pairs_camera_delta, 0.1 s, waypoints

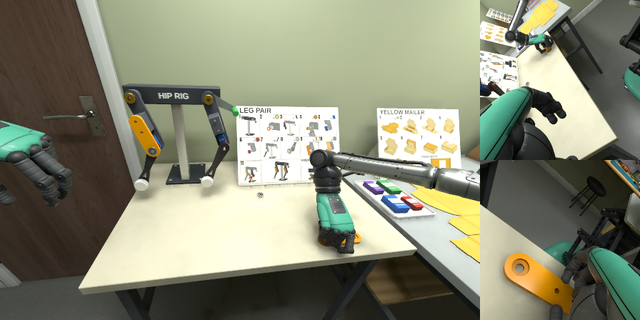R 243 218 469, -5 87 50, 14 50 -85, 18, tips 17 23 107, 18 68 108, 7 44 65, -9 41 58, -21 41 52. L -338 59 281, -4 87 49, -99 3 -13, 52, tips 15 -13 124, 24 -80 125, 6 -80 125, -10 -40 66, -22 -39 60. Base. Camera 405, 4 -87 -48

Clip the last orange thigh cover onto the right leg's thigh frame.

R: position x=-17 y=-21 z=+9 rotation rx=+5.4 ry=+3.6 rz=+3.5 grip=-14 thumb thumb_x=+1 thumb_y=+14 thumb_z=-5 index index_x=+2 index_y=-15 index_z=-7 middle middle_x=+0 middle_y=+1 middle_z=-2 ring ring_x=+0 ring_y=+0 ring_z=+0 little little_x=+0 little_y=+0 little_z=+0 | L: position x=+0 y=+0 z=+0 rotation rx=+0.3 ry=+0.2 rz=+0.3 grip=+1 thumb thumb_x=+0 thumb_y=+0 thumb_z=+0 index index_x=+0 index_y=+0 index_z=+0 middle middle_x=+0 middle_y=+0 middle_z=+0 ring ring_x=+0 ring_y=-1 ring_z=-1 little little_x=+0 little_y=+0 little_z=+0 | base forward=+0 left=+0 turn_left=+0.0
